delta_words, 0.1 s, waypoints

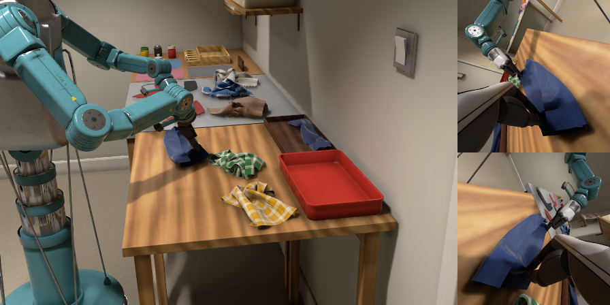R -122 561 1484, 36 93 7, -22 1 97, 0, tips 14 38 125, 17 51 126, 7 45 63. L -173 559 1689, 36 93 11, -27 -1 96, 0, tips 15 -42 126, 17 -56 126, 6 -45 63. Base. Camera 603, -1 37 93, 100 3 0

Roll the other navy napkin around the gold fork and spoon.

R left 11 up 7 near 2 tipaway 2 cw 3 tipright 11t503522492i504478490m500500500 L left 11 up 8 near 2 tipaway 4 ccw 2 tipright 11t502475490i503524490m500500501 B499500500
